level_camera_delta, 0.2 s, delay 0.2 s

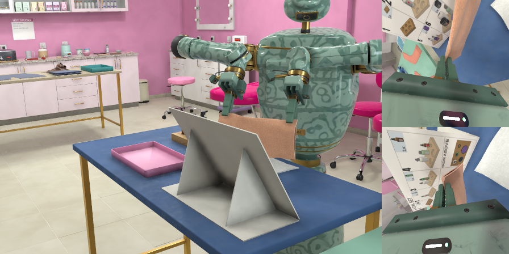R 105 294 1342, -25 82 -52, 41 57 71, 4. L 289 300 1244, -26 82 -51, 38 57 73, 4. Base. Camera 527, -1 24 97, 100 3 0

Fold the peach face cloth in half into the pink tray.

R500500500500500500498 L500501499500500500496 B500500500
